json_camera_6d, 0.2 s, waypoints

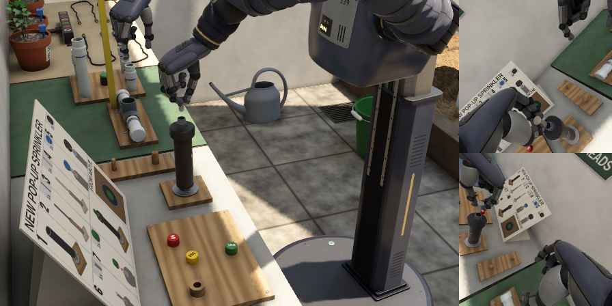R -215 -243 1356, 1 86 51, -57 43 -70, 40, tips 15 9 125, 15 84 125, 7 44 74, -10 40 66, -21 39 59. L -101 -114 1203, 1 86 51, 100 -5 8, 2, tips 15 -35 124, 24 -56 125, 6 -48 125, -10 -42 60, -22 -40 55. Base. Camera 1546, -1 -86 -52
{"right": {"position": [-0.215, -0.243, 1.356], "rotation": [0.822, 0.286, -0.493, -0.569, 0.426, -0.703], "gripper": 0.040, "thumb": [0.015, 0.009, 0.125], "index": [0.015, 0.084, 0.125], "middle": [0.007, 0.044, 0.074], "ring": [-0.010, 0.040, 0.066], "little": [-0.021, 0.039, 0.059]}, "left": {"position": [-0.101, -0.114, 1.203], "rotation": [-0.096, -0.511, 0.854, 0.995, -0.055, 0.079], "gripper": 0.002, "thumb": [0.015, -0.035, 0.124], "index": [0.024, -0.056, 0.125], "middle": [0.006, -0.048, 0.125], "ring": [-0.010, -0.042, 0.060], "little": [-0.022, -0.040, 0.055]}, "base": [0.000, 0.000, 0.000]}

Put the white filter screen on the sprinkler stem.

{"right": {"position": [-0.215, -0.243, 1.356], "rotation": [0.822, 0.286, -0.493, -0.570, 0.427, -0.703], "gripper": 0.040, "thumb": [0.015, 0.009, 0.125], "index": [0.015, 0.085, 0.125], "middle": [0.007, 0.044, 0.074], "ring": [-0.010, 0.040, 0.066], "little": [-0.021, 0.039, 0.059]}, "left": {"position": [-0.101, -0.107, 1.208], "rotation": [-0.096, -0.512, 0.854, 0.995, -0.056, 0.078], "gripper": 0.000, "thumb": [0.015, -0.040, 0.123], "index": [0.023, -0.052, 0.124], "middle": [0.006, -0.047, 0.125], "ring": [-0.010, -0.041, 0.061], "little": [-0.022, -0.040, 0.054]}, "base": [0.000, 0.000, 0.000]}
